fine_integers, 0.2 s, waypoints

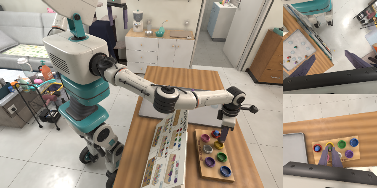R 286 -770 112, 3 -13 -99, -97 -24 0, 15. L 431 88 468, 0 0 -100, 0 100 0, 128. Base. Camera -345 -760 781, 60 50 -63, 64 -77 0
28641,-77021,11198,24070,-18803,1561,1505,43123,8845,46796,11,-31413,10,12800,0,0,0

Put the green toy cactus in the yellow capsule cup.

28626,-77116,10816,24048,-18783,1567,658,43113,8917,46796,12,-31412,5,12800,2,-1,2
